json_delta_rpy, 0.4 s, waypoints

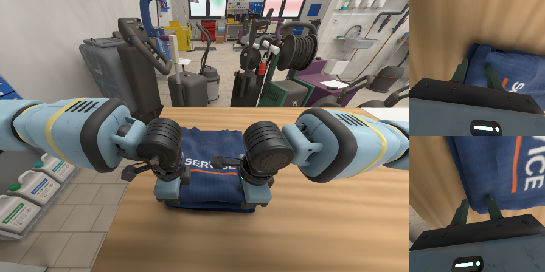R 389 -111 48, 0 0 -100, 100 -1 0, 40. L 400 79 49, 1 0 -100, 100 -1 1, 41. Base. Head 0 42. Camera 217 0 435, 74 0 -67, 0 -100 0

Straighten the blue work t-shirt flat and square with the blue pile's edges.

{"right": {"position": {"x": 3.5, "y": 0.0, "z": -0.6}, "rotation": {"roll": 0.0, "pitch": -0.1, "yaw": 0.0}, "grip": 0.31}, "left": {"position": {"x": 2.6, "y": 0.0, "z": -0.6}, "rotation": {"roll": 0.0, "pitch": 0.1, "yaw": 0.0}, "grip": 0.31}, "base": {"forward": -0.1, "left": -0.1, "turn_left": 0.0}}
